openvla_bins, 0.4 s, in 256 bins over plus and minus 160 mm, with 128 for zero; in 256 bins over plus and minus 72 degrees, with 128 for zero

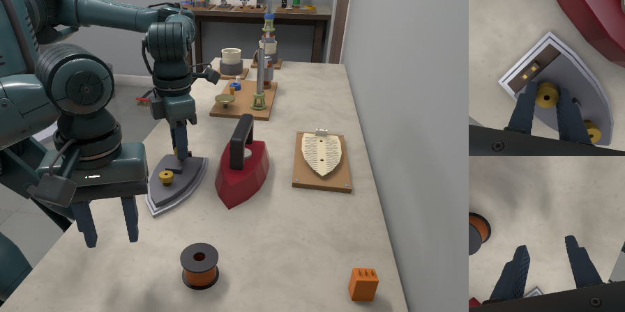R -160 101 463, 0 86 52, -98 10 -16, 42. L -108 -15 705, 2 86 51, 39 47 -79, 23. Base. Camera 401, 0 -86 -51

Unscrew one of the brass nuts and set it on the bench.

128 128 128 128 128 128 97 128 128 128 128 126 127 0 128 128 128
